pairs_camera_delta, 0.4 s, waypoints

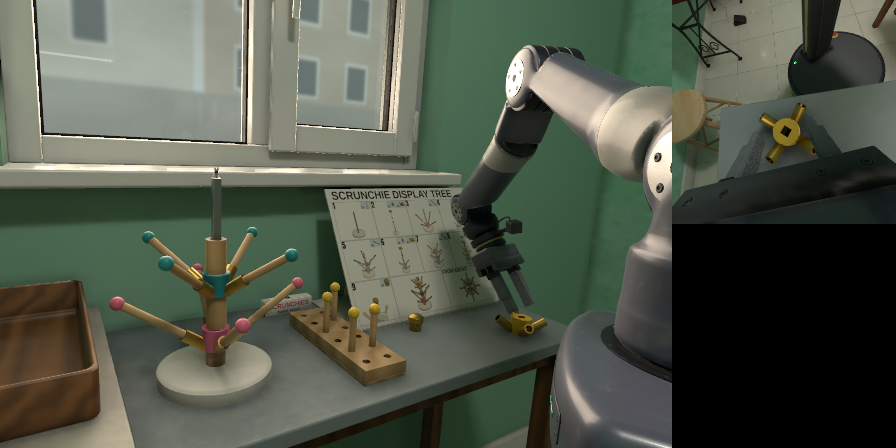R 372 160 905, 35 88 -31, -77 7 -64, 58. Camera 357, 5 -98 -17

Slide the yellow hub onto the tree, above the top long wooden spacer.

position x=+3 y=+30 z=-1
